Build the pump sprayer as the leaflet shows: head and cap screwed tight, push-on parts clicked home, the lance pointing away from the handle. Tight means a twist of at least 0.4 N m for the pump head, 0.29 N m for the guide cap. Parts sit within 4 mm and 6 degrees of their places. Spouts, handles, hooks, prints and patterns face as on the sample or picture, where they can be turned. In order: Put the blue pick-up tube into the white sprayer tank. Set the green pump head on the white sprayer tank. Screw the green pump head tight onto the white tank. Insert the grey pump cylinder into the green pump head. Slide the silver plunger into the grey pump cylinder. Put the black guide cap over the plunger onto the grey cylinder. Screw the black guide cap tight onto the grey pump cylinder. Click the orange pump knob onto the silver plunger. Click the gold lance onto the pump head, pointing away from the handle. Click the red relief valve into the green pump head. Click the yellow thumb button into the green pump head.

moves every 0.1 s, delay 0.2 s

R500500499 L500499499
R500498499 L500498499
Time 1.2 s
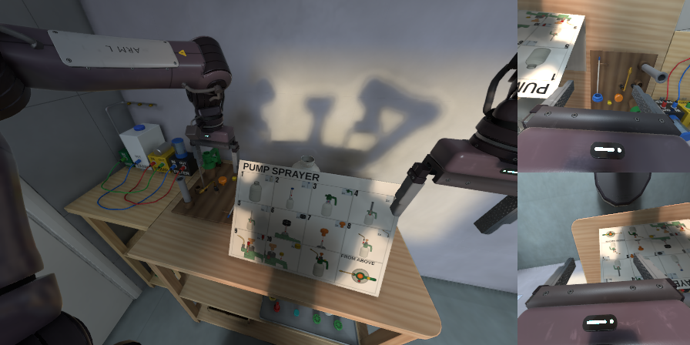C537 R573561296499600500404499528110e597496223 L469580359500600500404500528110e425505297 E516537

R500495499e499495502 L499496499e502497502
R500491498e500491502 L499491498e501492502
R499487498e500487503 L500487498e502487502
R499483498e500483503 L500483498e503484502
R500480499e499480503 L500479499e503481502
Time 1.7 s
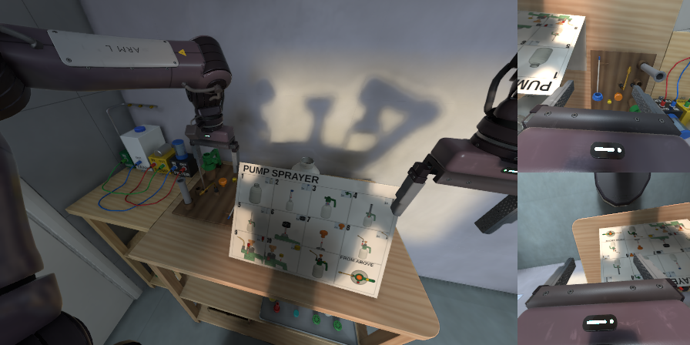C537 R574561296499600500404499528110e597497223 L469580359500600500404500528110e425506297 E516537

R500476499e498478502 L500476499e503479501
R500473499e496476502 L500473499e505478500
R500476499e497478502 L499475499e504479501
R500480499e499480503 L500479499e503481502
R500480499e500480503 L500481499e502481502
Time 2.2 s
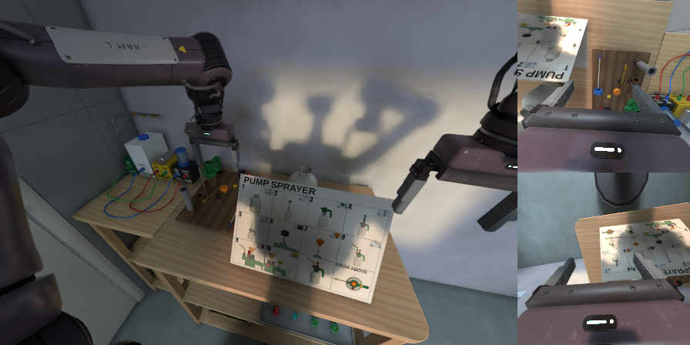C537 R573559296499600500404499528110e596497223 L469578359500600500404500528110e426506297 E516537

R500479499e500479503 L500480499e502480502
R499479498e500479502 L500479498e502480502
R499478498e499479502 L500478498e503480501
R500479499e499480503 L499479498e503480502
R500481499e500480503 L500480499e502481502
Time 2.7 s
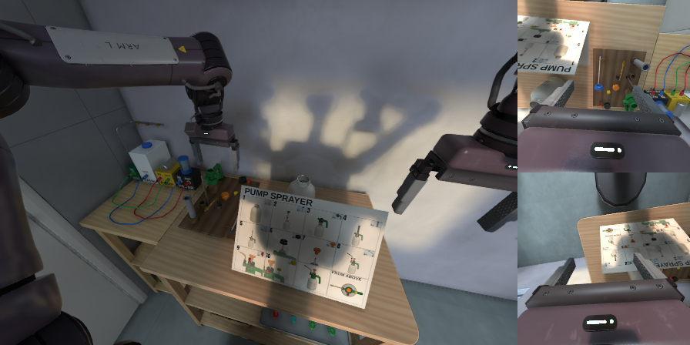C537 R573559295499600500404499528110e596497223 L469579359500600500404500528110e426506297 E516537

R500480499e500480503 L500479499e503481502
R500479499e499480503 L500479499e503480502
R500480498e499480502 L500480498e502481502
R500480498e499480502 L500479498e503481502
R499479498e499480503 L499479498e503481502
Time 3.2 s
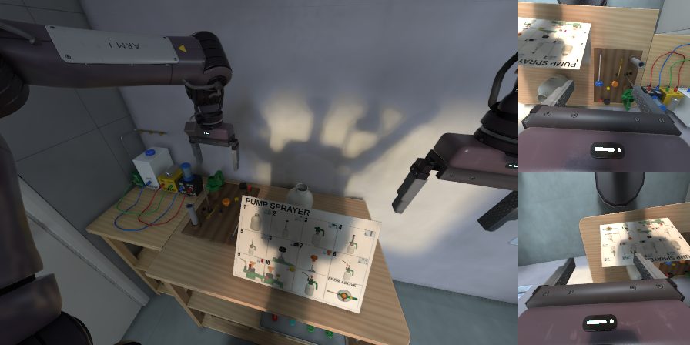C537 R573559296499600500404499528110e596497223 L469578359500600500404500528110e426506297 E516537

R499480499e500480503 L499481499e503481502
R500480499e499480503 L500480499e503480502
R500481499e500480503 L500480499e503481502
R500480499e500480503 L500480499e502481502
R500480498e500480503 L500480498e502481502
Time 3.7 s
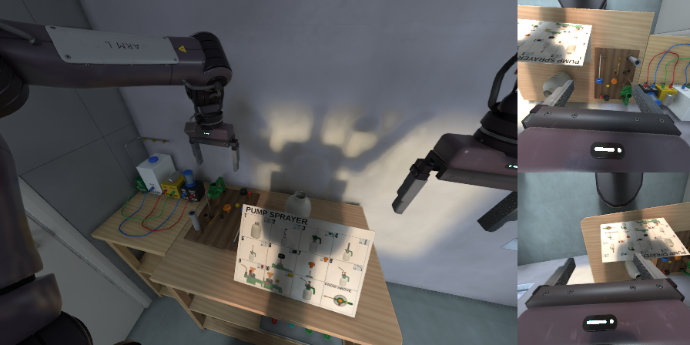C537 R574559296499600500404499528110e596497223 L469578359500600500404500528110e426506297 E516537

R500478498e499479502 L500478498e503480502
R500478498e498478502 L500478498e503480502
R499479499e499479503 L500479498e503480502
R499479499e499480503 L499479499e503480502
R500480499e500480503 L499480499e503481502
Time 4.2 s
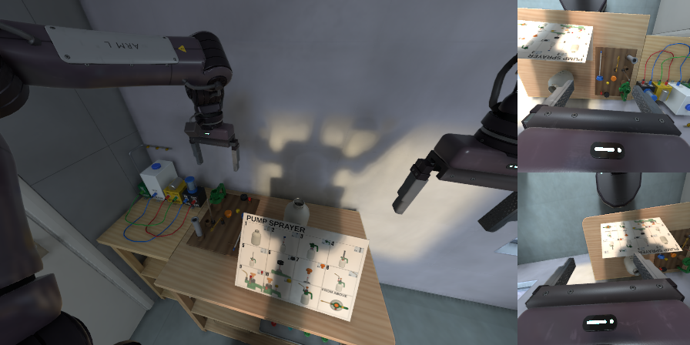C537 R574559295499600500404499528110e596497223 L469578359500600500404500528110e426506297 E516537

R500481498e500480503 L500480499e503481502
R500482498e501480503 L500482498e502481503
R500484498e503481504 L500485498e501482503
R500489498e502487504 L500489498e501487503
R500494499e500493503 L499493499e503494502
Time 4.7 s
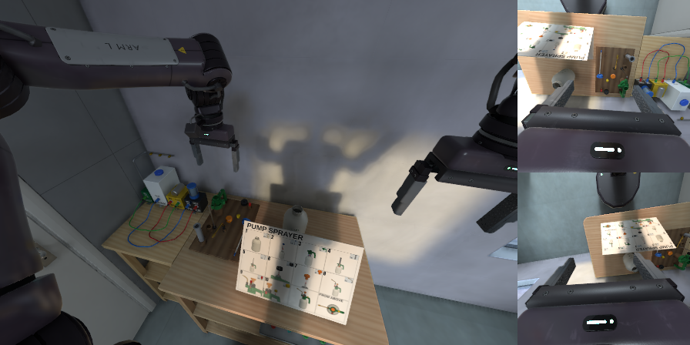C537 R573560295499600500404499528110e596497223 L469579359500600500404500528110e425506297 E516537

hold
hold
hold
L500498498
hold
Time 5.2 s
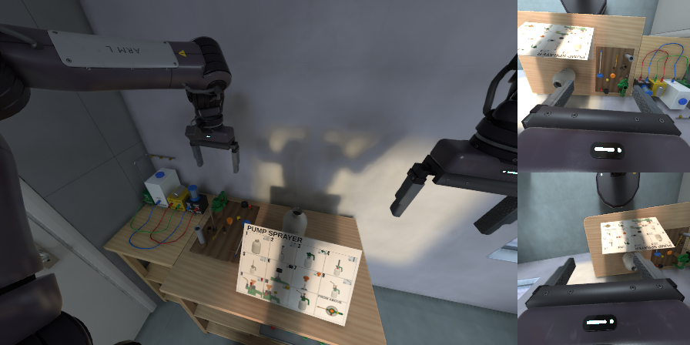C537 R574561296499600500404499528110e597496223 L469580359500600500404500528110e425505297 E516537

B500500498
R499499498 B501502491
B501505478
B502509463
B503512451
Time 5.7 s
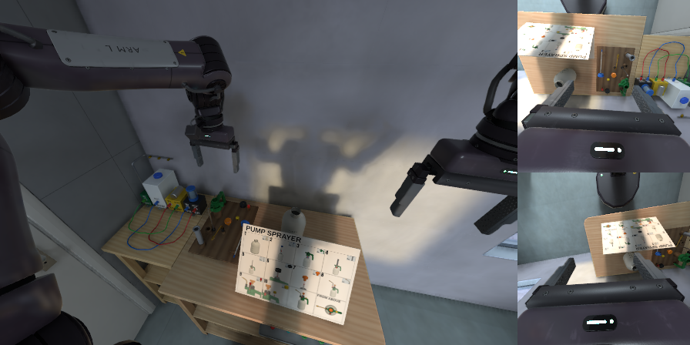C537 R573561296499600500404499528110e597496224 L469580359500600500404500528110e425505296 E516537

B504514441
B505515434
B505516429
B505516427
B505516428
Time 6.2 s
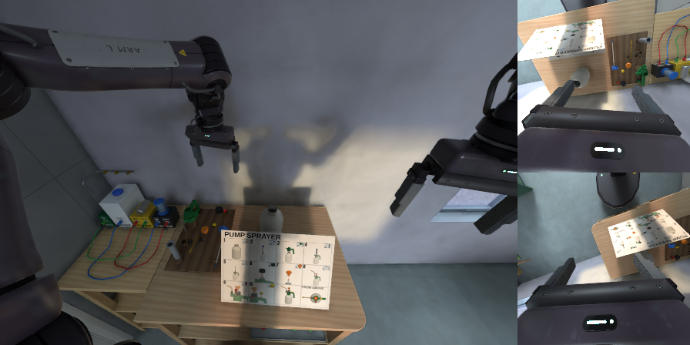C537 R573561296499600500404499528110e598496225 L469580359500600500404500528110e424505295 E516537

B505515432
B505514439
B504512449
B502509460
B501506473
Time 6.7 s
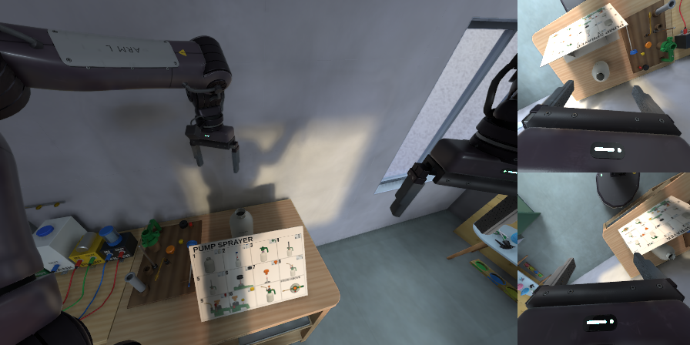C537 R573561295499600500404499528110e597496224 L469580359500600500404500528110e424505295 E516537

L500499497 B501503487
hold
hold
hold
hold
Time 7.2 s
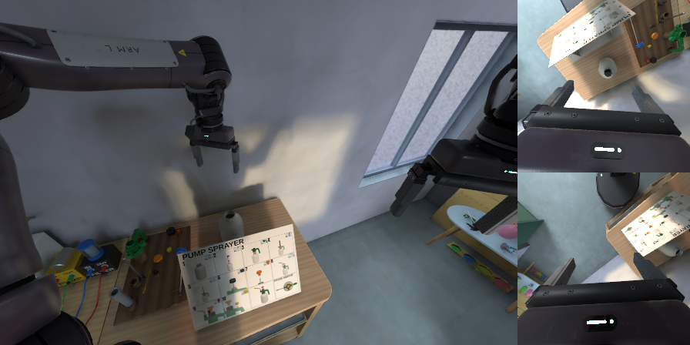C537 R573561295499600500404499528110e597496223 L469580359500600500404500528110e425505297 E516537

E504501
E524508
E555519
E586530
E602535
E598534
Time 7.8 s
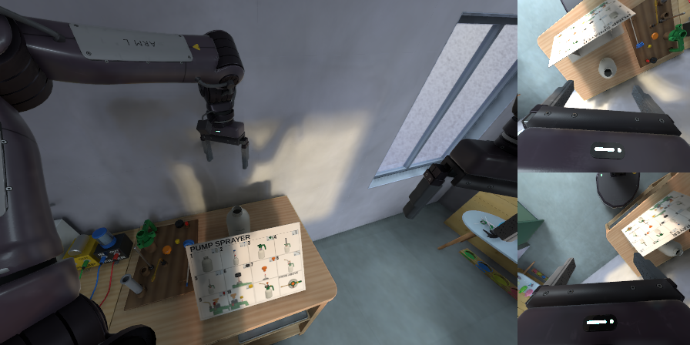C539 R579560289499600500407499537110e596496214 L481580361500600500407500537110e431505303 E521539

E573525
hold
hold
hold
hold
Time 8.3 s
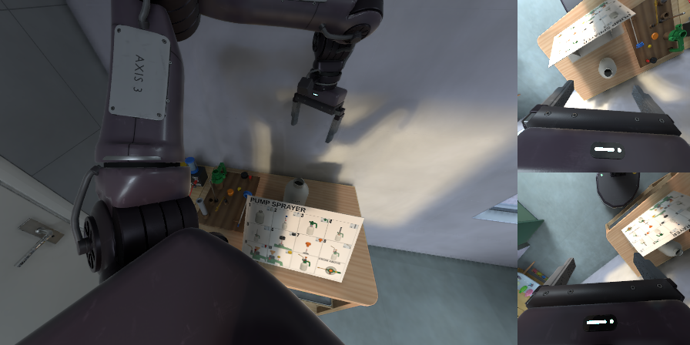C548 R597557250500600500432499573110e580493176 L540576358500600500432500573110e470502327 E547548

hold
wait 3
R500499498501499500500
R502498497502498500500
R505498496503496500500
R508497495504494500500e499501493
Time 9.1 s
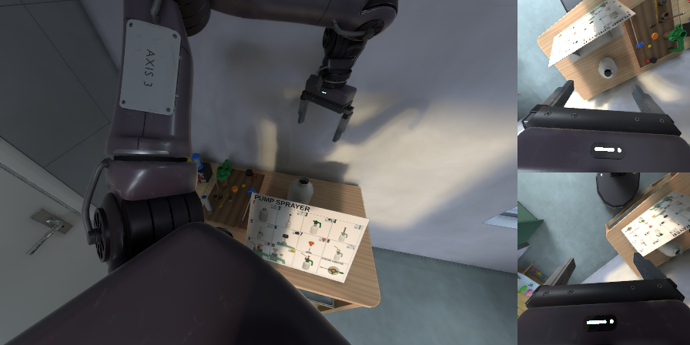C548 R597557248500600501433499574110e579493174 L543576357500600500434500575110e472501328 E548548

R510496494505492500500e497502490
R511495493506490499500e498504487
R513495492508489499500e499506483
R514495491509487499500e499508481
R515496491510485498500e500510479
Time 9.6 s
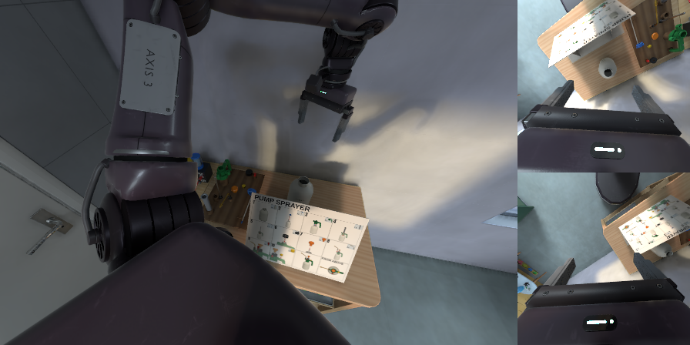C548 R602555246499600509424493565110e578494167 L543576357500600500434500575110e472501328 E548548

R517496491511483497500e500512478
R517496491512482496500e500515476
R517497491514480495500e500518475
R517498492515479493500e501521474
R517500493517478492500e502525474
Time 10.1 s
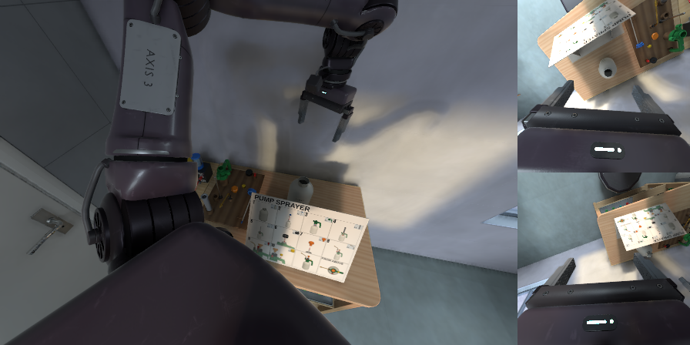C548 R612554242497596529408486537110e577501154 L543576357500600500434500575110e472501328 E548548

R516502496518476490500e504529475
R515503499519475488500e506532478
R513504504521475486500e507534481
R510505509522474484500e509537483
R506506514523474482500e512539488
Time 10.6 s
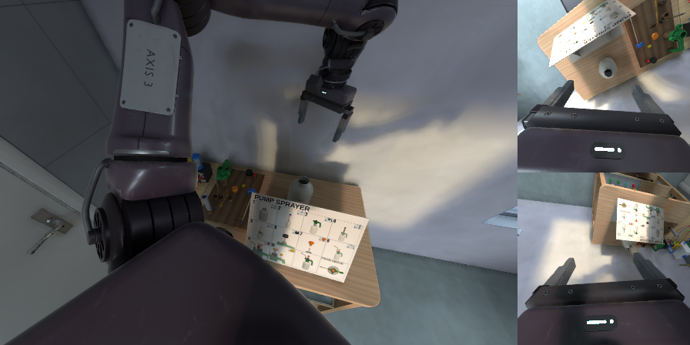C548 R621554239493582557400498491110e578516140 L543576357500600500434500575110e472502328 E548548

R503505520524474480500e515541492
R498504526525474478500
R493502531527475475500e517540502
R487500536528476474500e520540508
R483500541527478473500e524538515
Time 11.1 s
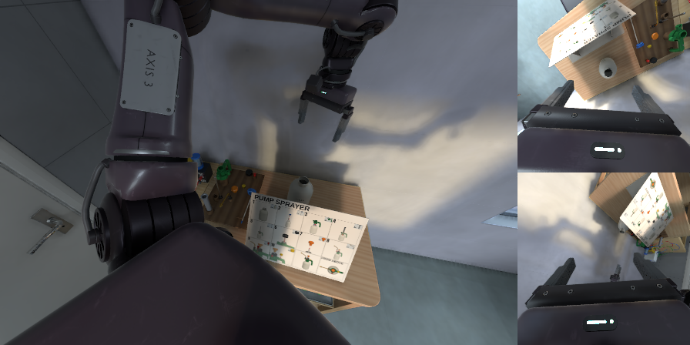C548 R625557249482554582423544454110e585538134 L543576357500600500434500575110e472502329 E548548

R483503544526482473500e525536520
R486509544524486475500e524533524
R487515545520490476500e524526528
R486520546517492477500e522521531
R482524546515493478500e521516533
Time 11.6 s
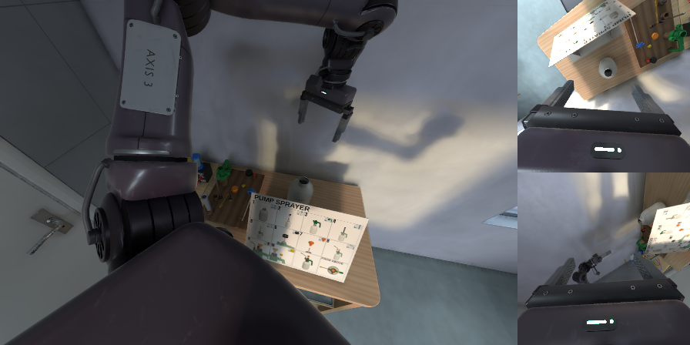C548 R619559271467522592475592469110e596557142 L543576357500600500434500575110e472502328 E548548

R478525546514494477500e520515536
R474525545512494476500e518509536
R471526543511495476500e517505538
R469526540510495475500e514503536
R468527536509494475500e512500536
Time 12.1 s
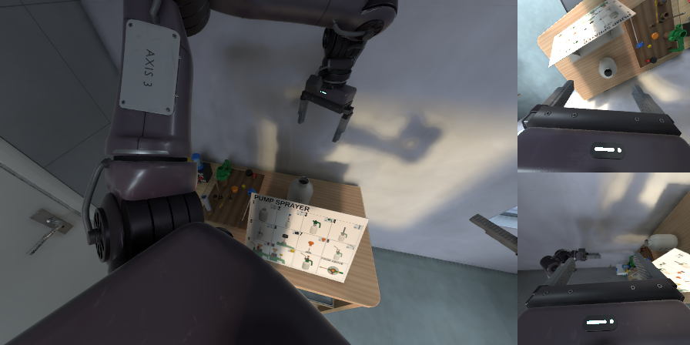C548 R608572297461512591520598496110e607565159 L543576357500600500434500575110e472501328 E548548

R468527532508494475500e511495537
R469528528507494475500e509493536
R471527524507494475500e507492535
R474526520507494475500e505492532
R477526516506494476500e503492530
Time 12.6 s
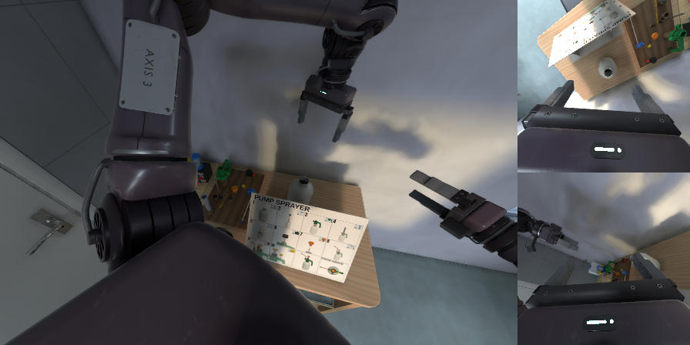C548 R591587317456516588562577517110e613564178 L543576357500600500434500575110e472501328 E548548

R480525512505494477500e502488527
R483523509504494478500e501488524
R486521507504495479500e500489522
R489519505504495481500e499490521
R492517504503495483500e499491519
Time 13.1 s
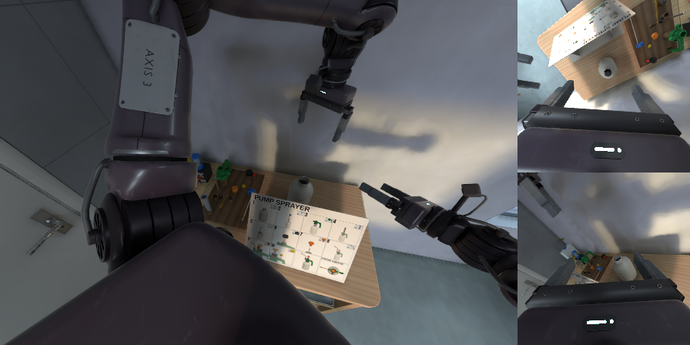C548 R580601326455527585586539532110e615558193 L543576357500600500434500575110e472501328 E548548

R494515502503496485500e498491517
R496512501503496487500e498491514
R497510500502497490500e498494512
R498507500501498492500
R499505499501498494500
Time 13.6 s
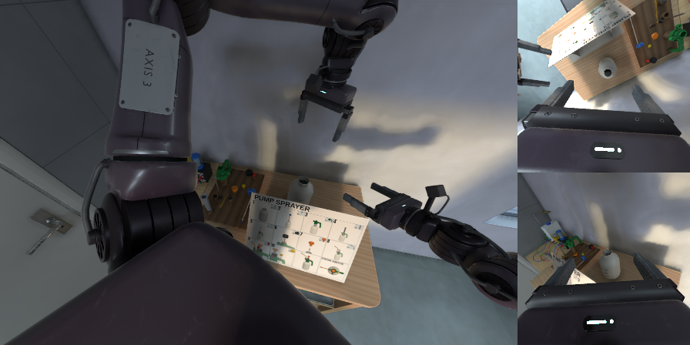C548 R576611328458535584590509542110e614552201 L543576357500600500434500575110e472501328 E548548

R499502499
R499501499500500499500
hold
hold
hold
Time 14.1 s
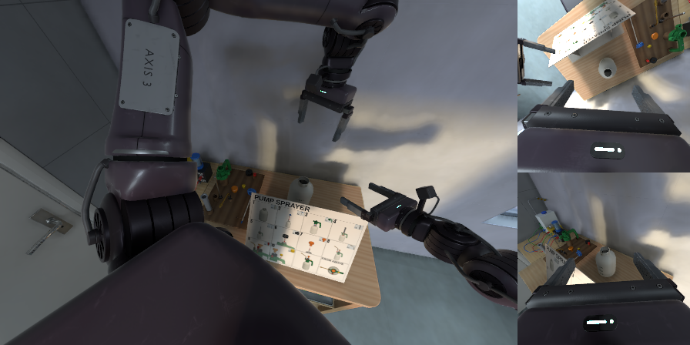C548 R576613329459537583590500544110e614551204 L543576357500600500434500575110e472501328 E548548

hold
R499498497
hold
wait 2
L495507501500503500500
L490517504500507500495
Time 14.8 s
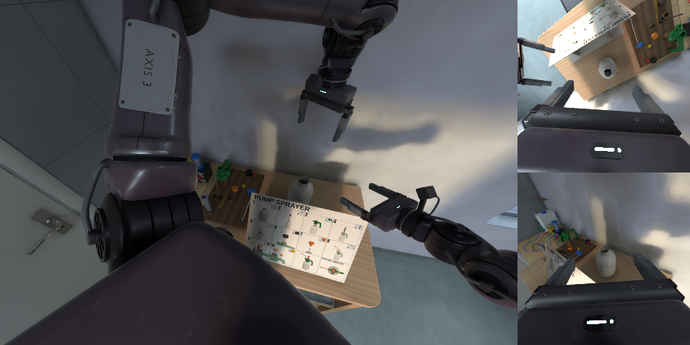C548 R575613328459538583590500544110e614551203 L543576357500600500434500575110e472501328 E548548

R499499499 L484529508500515500500
L479538512500523500488
L475545514500531500500e484524520
L473549515500537499488e482532524
L472551516500539499500e482537524
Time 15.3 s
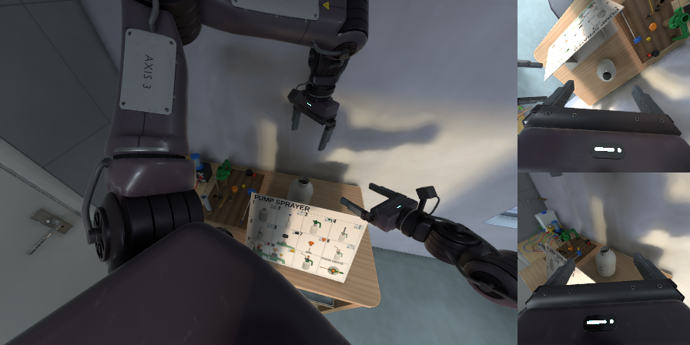C548 R575613328459538583590500544110e614551203 L536588361499600500452500588103e467506332 E548548

L473551516501540500494e483541522
L473551516501541500500e484541518
L473551515500541500493e485538513
L473550515500540500500e485538510
L473550515501540500495e487539508
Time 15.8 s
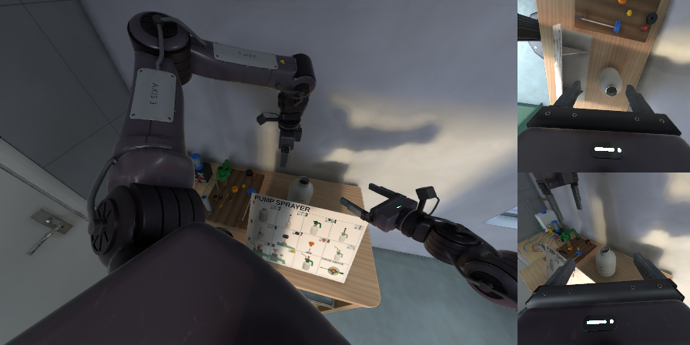C548 R576613328459538583590500544110e614551203 L522617370500600500523500597085e455526344 E548548

L473550515501541500500e488535505
L473550515501541500500e492530503
L473550515501541500500e494529502
Re500501503 L474550515500541500500e499527502
Re500500503 L474551515500540500500e505523502
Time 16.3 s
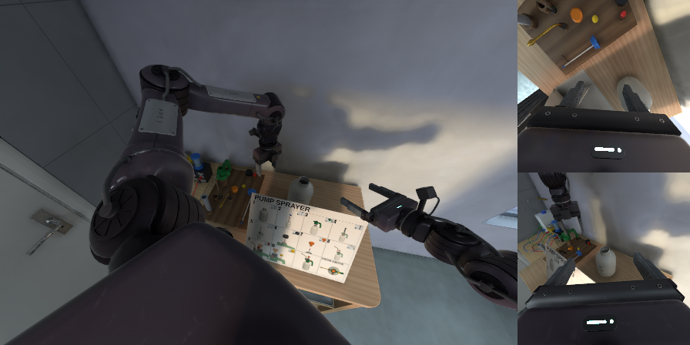C548 R576613328459538583590500544110e614551203 L507645379500600500584500554073e447546347 E548548

L476550514501538499500e509520503
L479547511501532499500e512520503
L484542508500525500500e514523501
L491531504500515500500
L497520500501506500500
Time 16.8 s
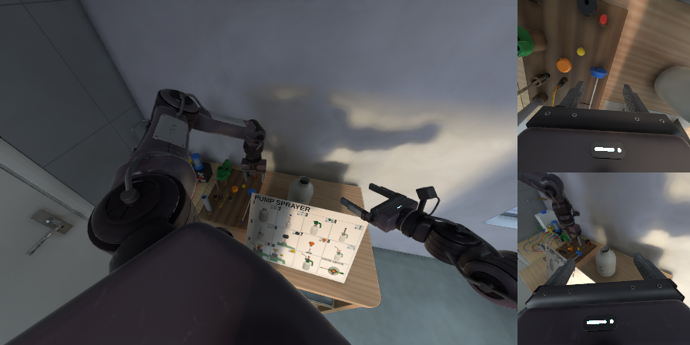C548 R576613328459538583590500544110e614551203 L494674388500600500599500486073e448559348 E548548

L500509499
hold
hold
hold
hold
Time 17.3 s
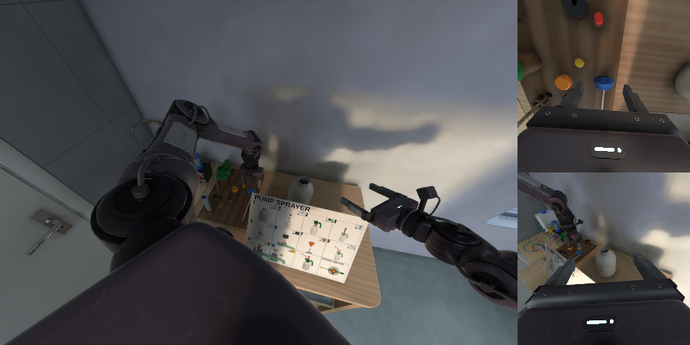C548 R576613328459538583590500544110e614550203 L491684390500600500596500472073e452564348 E548548

hold
hold
hold
L500499498
L500498497
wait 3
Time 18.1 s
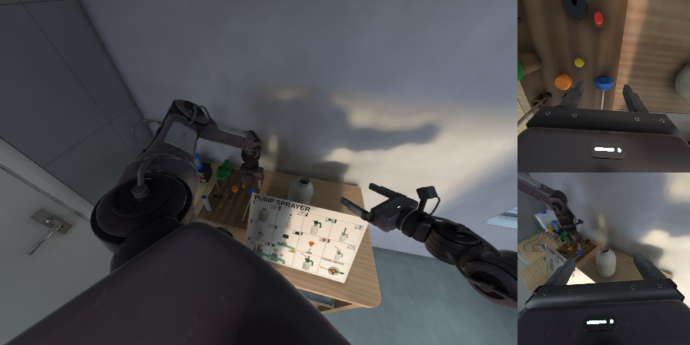C548 R576613328459538583590500544110e614550203 L491684389500600500596500472073e452564348 E548548

L500507497500500499497
L500516497500500499496
L499522497
L499522498
L500520498
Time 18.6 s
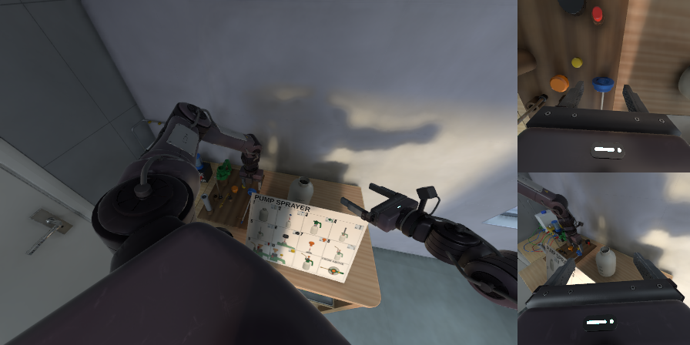C548 R576613328459538583590500544110e614551203 L491689389501600500596499472073e453566348 E548548

L500516498
L500508499
L499501499
L499498498500500500497
hold
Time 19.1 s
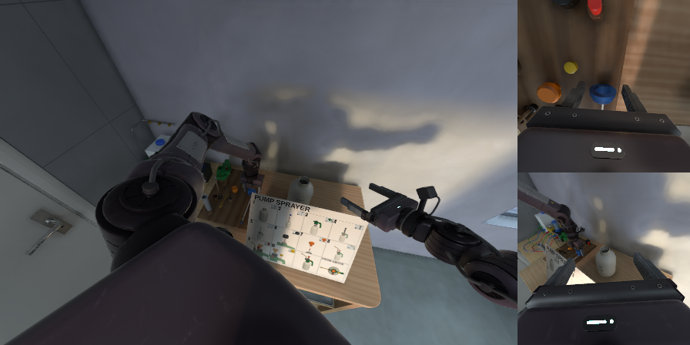C548 R576613328459538583590500544110e614550203 L491697389501600500596499472069e458572347 E548548

L500499498500500500497
L500499499
L500499499500500500497
hold
L499498498500500500497
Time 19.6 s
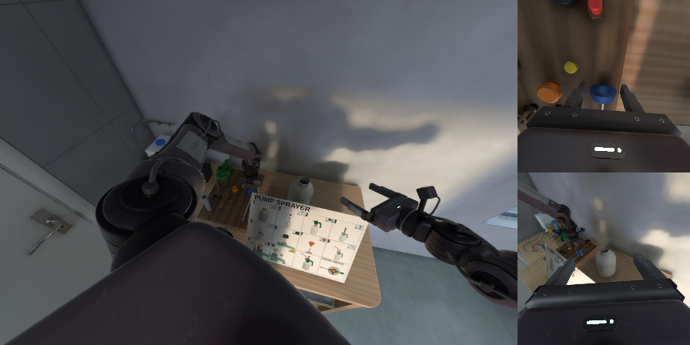C548 R576613328459538583590500544110e614551203 L491697389501600500596499472060e458573347 E548548

hold
L500499498500500500497
L500499498
L500499499500500500497
hold
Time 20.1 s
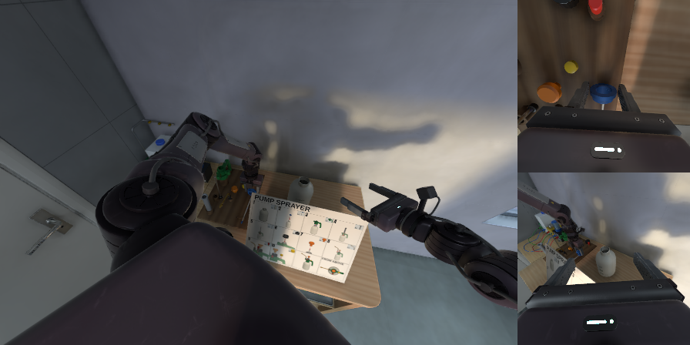C548 R576613328459538583590500544110e614551203 L491697389501600500596499472054e458573347 E548548

L500498498501500500497
hold
hold
hold
hold
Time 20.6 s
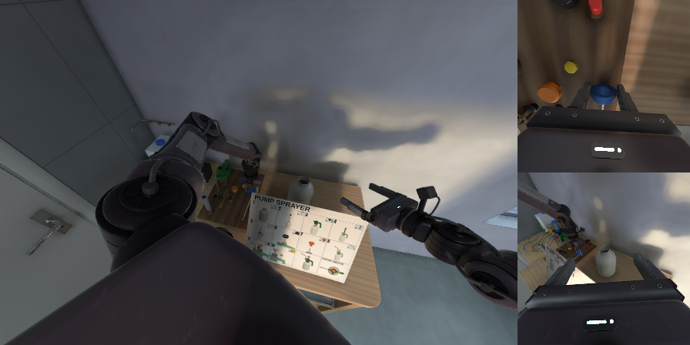C548 R576613328459538583590500544110e614551203 L491697389501600500596499472048e458572347 E548548

L500490498
L501480498500502499500
L508468497499506494500
L514460495499511488500
L519456494500514484500
L521457494501516482500
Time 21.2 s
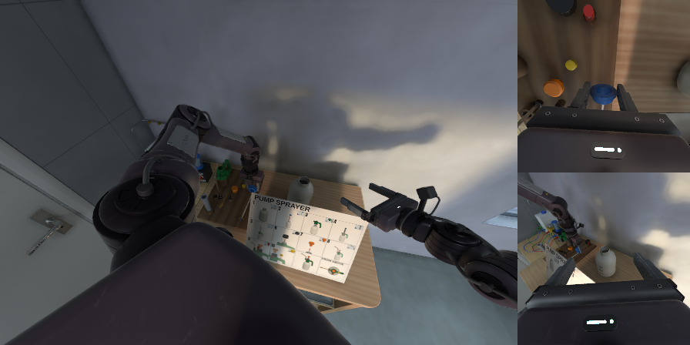C548 R576613328459538583590500544110e614550203 L494687388507600499594493466048e452567348 E548548

L522459494502516481500
L523460494502516481500
L523461494503515481500
L523461494505515481500
L522461494506514481500
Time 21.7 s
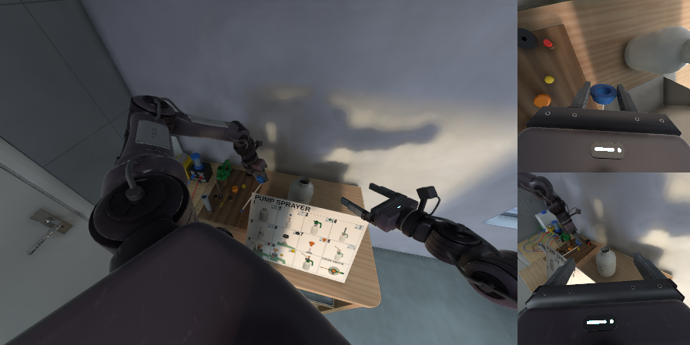C548 R576613328459538583590500544110e615551203 L506665386540592495572466440048e435559343 E548548

L522460494507514480500
L522461493508513480500
L524461493508512480500
L524462493509511480500
L524462493510510480500
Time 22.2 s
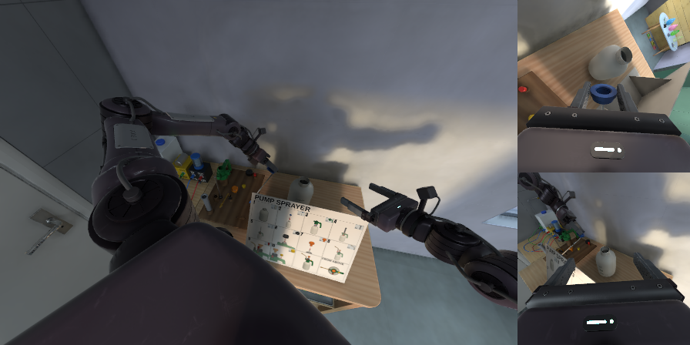C548 R576613328459538583590500544110e615551203 L518644383569572492538455420048e424557337 E548548

L524462493511510480500
L525462493512509480500
L525462493513507480500
L525463492513506480500
L526464492513505480500
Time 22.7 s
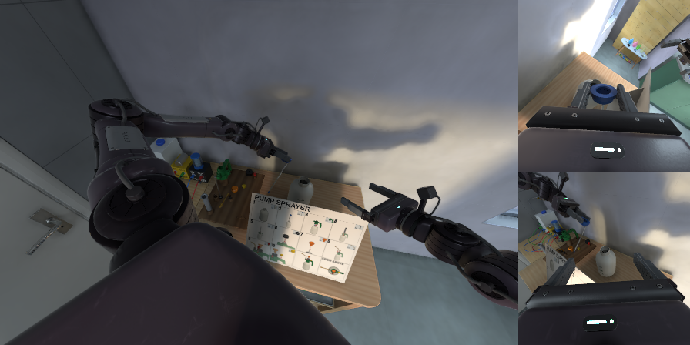C548 R576613328459538583590500544110e615551203 L532623380589544489506465407048e421557335 E548548

L526465492513505479500e514502511
L526467493514504479500e519502513
L524472494514502481500e522504513
L518487494510500486500
L510500495505500491500
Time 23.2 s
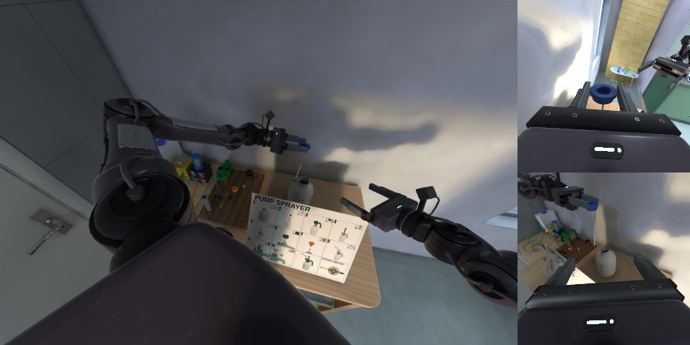C548 R576613328459538583590500544110e615551203 L546605377599511488488491401048e425558338 E548548

L503504497502500495500
hold
hold
hold
L500507498
